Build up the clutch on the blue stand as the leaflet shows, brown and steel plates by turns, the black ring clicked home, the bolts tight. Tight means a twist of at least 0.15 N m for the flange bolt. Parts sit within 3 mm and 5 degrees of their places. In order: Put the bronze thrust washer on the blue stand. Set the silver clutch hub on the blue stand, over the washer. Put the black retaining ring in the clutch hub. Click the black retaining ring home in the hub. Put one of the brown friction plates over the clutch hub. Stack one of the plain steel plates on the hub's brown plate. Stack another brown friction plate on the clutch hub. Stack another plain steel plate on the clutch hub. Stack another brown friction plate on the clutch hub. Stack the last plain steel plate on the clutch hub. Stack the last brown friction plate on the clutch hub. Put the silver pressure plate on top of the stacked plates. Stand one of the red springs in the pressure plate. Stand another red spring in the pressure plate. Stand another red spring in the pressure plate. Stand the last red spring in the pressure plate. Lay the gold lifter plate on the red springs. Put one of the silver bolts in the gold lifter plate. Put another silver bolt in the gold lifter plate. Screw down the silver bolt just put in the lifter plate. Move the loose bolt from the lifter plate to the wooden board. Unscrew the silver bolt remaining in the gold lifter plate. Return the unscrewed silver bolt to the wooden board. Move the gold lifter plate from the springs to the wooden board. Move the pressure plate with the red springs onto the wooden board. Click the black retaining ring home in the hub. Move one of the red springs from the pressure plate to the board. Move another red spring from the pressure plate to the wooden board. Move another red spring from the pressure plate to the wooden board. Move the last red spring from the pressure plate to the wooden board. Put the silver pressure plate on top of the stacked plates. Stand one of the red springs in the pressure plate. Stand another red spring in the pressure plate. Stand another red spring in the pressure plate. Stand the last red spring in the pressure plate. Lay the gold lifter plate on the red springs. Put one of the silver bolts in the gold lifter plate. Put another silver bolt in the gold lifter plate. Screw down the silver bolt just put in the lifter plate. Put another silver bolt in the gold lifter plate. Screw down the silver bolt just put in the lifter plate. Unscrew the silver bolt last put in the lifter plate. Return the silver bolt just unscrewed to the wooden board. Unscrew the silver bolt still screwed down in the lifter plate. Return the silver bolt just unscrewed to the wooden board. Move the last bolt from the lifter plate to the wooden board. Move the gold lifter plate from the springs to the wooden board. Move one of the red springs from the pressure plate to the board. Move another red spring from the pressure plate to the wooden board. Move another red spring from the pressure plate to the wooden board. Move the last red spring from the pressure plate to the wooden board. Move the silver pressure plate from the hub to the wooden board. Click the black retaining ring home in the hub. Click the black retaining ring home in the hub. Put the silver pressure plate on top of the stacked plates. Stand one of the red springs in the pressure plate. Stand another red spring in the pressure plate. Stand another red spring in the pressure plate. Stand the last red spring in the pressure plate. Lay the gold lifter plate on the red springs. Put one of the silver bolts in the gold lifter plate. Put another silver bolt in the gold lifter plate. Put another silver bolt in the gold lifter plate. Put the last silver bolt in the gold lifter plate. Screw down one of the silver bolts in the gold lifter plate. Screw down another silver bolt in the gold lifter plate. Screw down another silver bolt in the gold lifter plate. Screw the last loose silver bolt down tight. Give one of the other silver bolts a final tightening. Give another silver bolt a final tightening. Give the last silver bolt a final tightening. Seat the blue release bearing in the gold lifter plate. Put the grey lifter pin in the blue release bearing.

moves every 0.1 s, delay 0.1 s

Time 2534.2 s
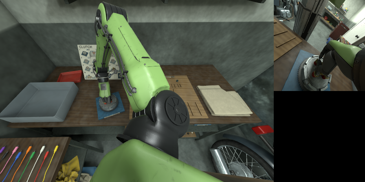C552 R457635334500600495513495401000t518536606i518558608m507544574r490540566e482526345 E434552

Rt500497500i501495500
Rt500499499i500498499
Rt500503498i500497497m500500498r500500498
R500500501t501506496i501494495m500500497r500500497
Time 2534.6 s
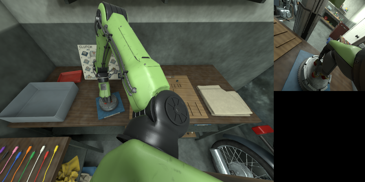C552 R457635334500600496513495401000t518534606i519556608m507544574r490540566e482526345 E434552

Rt501506497m500500497
Rt501507497i502492496m500500497r500500497
Rm500500497r500500497
Rm500500497
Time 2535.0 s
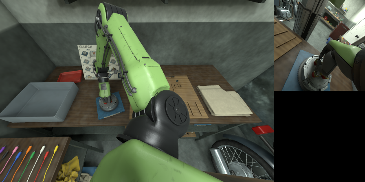C552 R457635334500600495513495401000t518535606i519556608m507544571r490541562e482527345 E434552

R500500500500501500500i501492495m500500497r500500497
R500500500502507500500t500507496m500500497
R500500500503513500500
R500500501503516500500m500500497r500501498
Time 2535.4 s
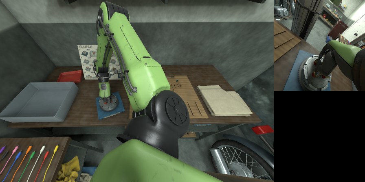C552 R457635334500600497506497400000t518535606i520556608m507544567r490541559e484526345 E434552

R500500501502517500500
R500500501501517500500
R500500501500517501500m500501498r500501499
R500500501500517500500
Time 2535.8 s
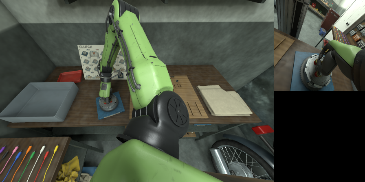C552 R457635335500600500481500402000t518535606i520556608m507544564r490542557e492526348 E434552

R500500501499517500500
R500500501498516500500
R500500501498516500500
R500500501497517499500
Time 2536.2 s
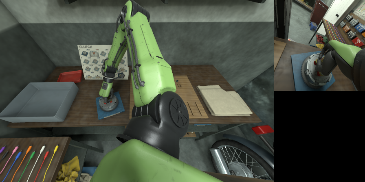C552 R457635335500600498457498410000t518536606i520556608m507545563r490542556e501527351 E434552

R500500502497517499500
R500500502496516499500
R500500502495516499500
R500500502495517498500
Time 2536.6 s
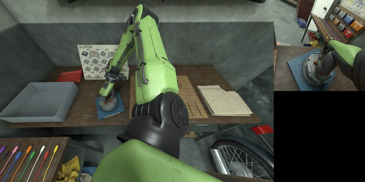C552 R457635335500600492436494423000t518536606i520556608m507545563r490542556e510530353 E434552

R500500502495515498500t500505498i500494497r500501499
R500500501496509499500t500502499i500498499r500501500
Rt500499500i500501500r500499500
Rt500497500i500502500r500499501
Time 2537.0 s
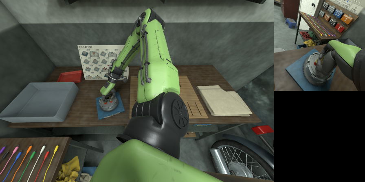C552 R457635335501599486423491436000t518536606i519556609m507545563r490543556e516533354 E434552

R499501500500500500500t500496501i500504500
Rt500498500
R500500500i500504499m500499505r500499504
R500499500i499502499m500498507r500499505
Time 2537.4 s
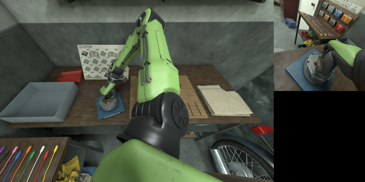C552 R456635335501599486423491437005t518533606i519560609m507545563r490542557e516533354 E434552

Rm500498508r500498506
Rm500500506r500499505
Rm500501504r500500504
Rr500500503
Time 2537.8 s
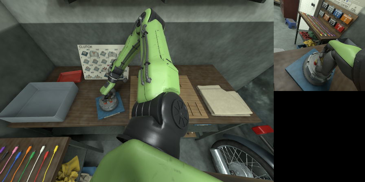C552 R456635335501599486423491437004t518533606i518562608m507543572r490540564e516533354 E434552

hold
R500500500501499500500m500500501
R500500499503493500500
R500500499505487501500
R500500498505484502500
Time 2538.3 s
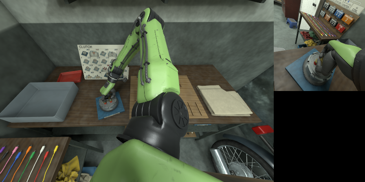C552 R456635335501599488426492433004t518533606i518562608m507544574r490540566e514532354 E434552

R500500498505483502500
R500499498504483501500
R500499499504484501500
R500500499503484501500
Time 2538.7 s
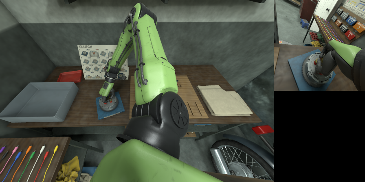C552 R457635335501600495445496417004t518533606i518562608m507543574r490540566e507528352 E434552

R501500499503483500500
R500500499502483500500
R500500499501484500500
R500500499500484500500
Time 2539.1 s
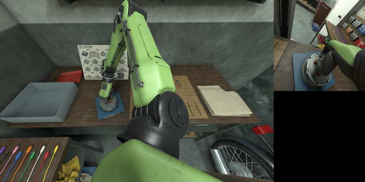C552 R457635334500600499468500405004t518533606i518562608m507543574r490540566e498526350 E434552

R500500500500483500500
R500500500499483500500
R500500499499484500500
R500500499498484500500
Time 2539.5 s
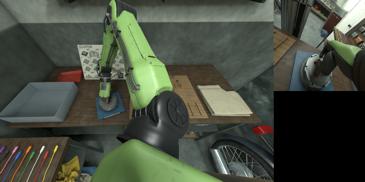C552 R457635334500600499492499400004t518533606i518562608m507543574r490540566e489525347 E434552

R500500500497484500500
R501500500498490500500
hold
hold
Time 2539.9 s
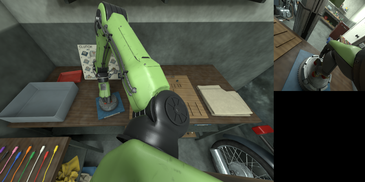C552 R457635334500600496513496401004t518533606i518562608m507543574r490540566e482526345 E434552

Rt499504500i500496500
Ri500495500
hold
Rt500498500i500495500
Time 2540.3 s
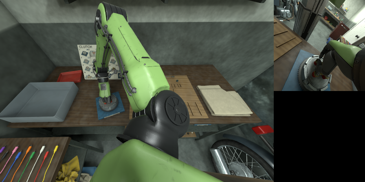C552 R457635334500600496513496401001t517536606i518559608m507543574r490540566e482526345 E434552

Rt500497500i500495500
Rt500499500i500499499
Rt501503498i501497497m500500498r500500498
Rt501507497i501495496m500500497r500500497
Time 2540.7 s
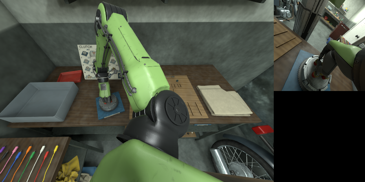C552 R457635334500600496513496401001t517534606i519555608m507543574r490540566e482526345 E434552

Ri501494496m500500497r500500497
Rt501507497i502492496m500500497r500500497
Rm500500497r500500497
Rm500500497r500500497
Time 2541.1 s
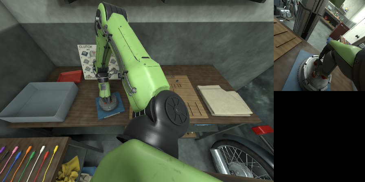C552 R457635334500600496513496401000t518535606i519556608m507544571r490540563e482526345 E434552

R500500500500501500500t500507497i500492496m500500497r500500497
R501500500501506500500m500500497r500501497
R500500500503512500500
R500500500503516500500m500500497r500501498
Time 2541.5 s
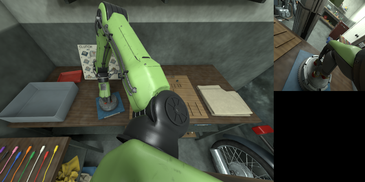C552 R457635334500600496509496400000t517535606i519556608m507544567r490540559e483526345 E434552

R500500501502516500500
R500500501501516500500
R500500501501516500500m500501498r500501499
R500500501500516500500
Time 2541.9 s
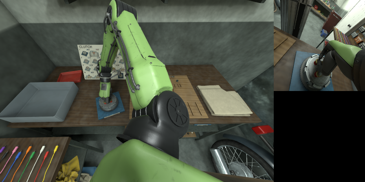C552 R457635334500600499486500401000t517535606i519556608m507544564r490541557e491525348 E434552

R500500501500516500500
R500500501499516500500
R500500501498515500500
R500500501497515499500
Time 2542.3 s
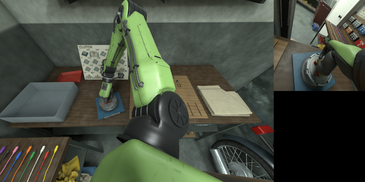C552 R457635334500600499462499407000t517535606i519556608m507545562r490542556e500527351 E434552

R500500501497516499500
R500500501496516499500
R500500502496515499500
R500500501495515499500
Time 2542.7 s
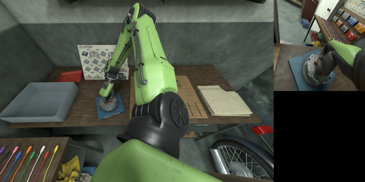C552 R457635335501600495441496419000t517535606i518556608m507545562r490542556e508529353 E434552

R500501501495515499500t501505497i501494496r500501500
R500501501497509499500t500502499i500498499r500501500
Rt500499500i500501500r500499500
Rt500497500i500502500r500499500
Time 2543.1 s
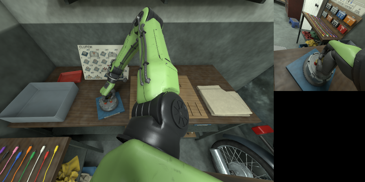C552 R457635335501599488427493432000t517536606i518556608m507545562r490543556e514532354 E434552

Rt500495502i500504500
Rt500497500
Rt500499500i499504500m500499505r500499504
Rm500499506r500499505
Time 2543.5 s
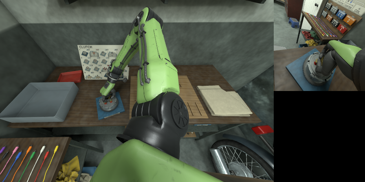C552 R457636335501599488427493432005t517532607i518560608m507545562r490542556e514532354 E434552

Rm499501507r500499505
Ri500500499m499500506r500499506
Rm500500505
Rm500500502
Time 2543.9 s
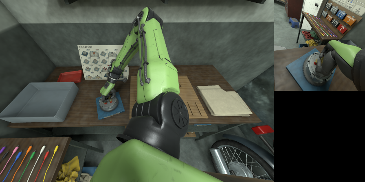C552 R457636335501599489427493432006t517532606i518562608m506544570r490540562e514532354 E434552

Rm500500502r500500502
R500500500500499500500m500500502
R500499500502494501500
R499499499504488501500
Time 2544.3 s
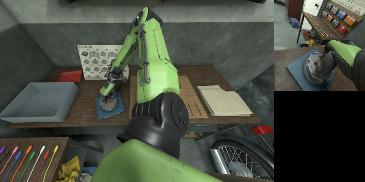C552 R457636335501599489428493431005t517532606i518562608m506544574r490540566e514532354 E434552

R499500499505485501500
R499500499504484501500
R500500499503484501500
R500500499503484501500
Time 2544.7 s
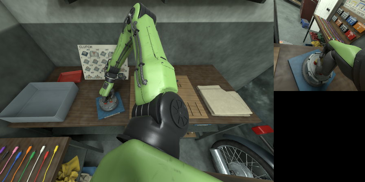C552 R457635335501600495445497416005t517532606i518562608m506544574r490540566e507529352 E434552

R500500499503484501500
R500500499502484500500
R500499499501485500500
R500499499501485500500
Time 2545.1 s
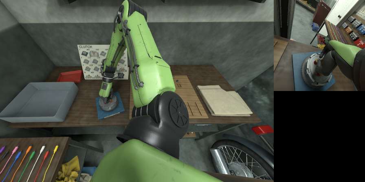C552 R457635335501600499467499406005t517532606i518562608m506544574r490540566e499526350 E434552

R500500499500484500500
R501500499500484500500
R500500499499484500500
R500500500499484500500
